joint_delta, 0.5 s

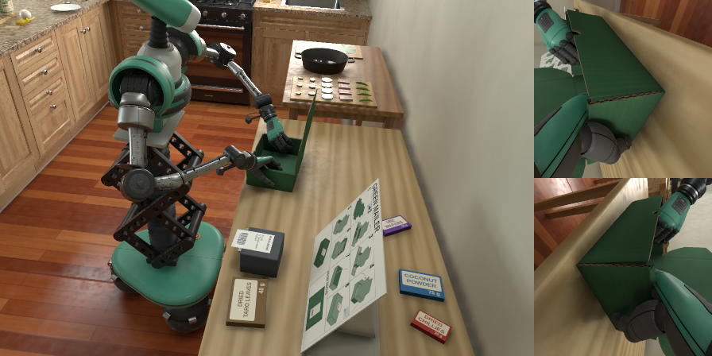R joints 8 45 -29 121 40 -42 -55, 461 -129 29, 66 -9 -75, 14 99 1, 4, tips 18 38 123, 21 57 124, 4 58 123, -12 58 121, -28 58 109. L joints 54 60 -77 112 54 -26 -52, 492 129 23, 68 3 -73, 6 99 10, 3, tips 13 -38 123, 21 -56 124, 5 -57 124, -12 -57 120, -28 -55 108. Torso joints 269. Base. Camera 518 -1400 935, -5 82 -57, 99 10 5

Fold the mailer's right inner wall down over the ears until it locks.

R492498489473500541474496t497503499i500499500m500501501r500500501l501500500 L487494497487480519500497t507466481i499517492m500509496r500501500l500501500 T498 B500500500
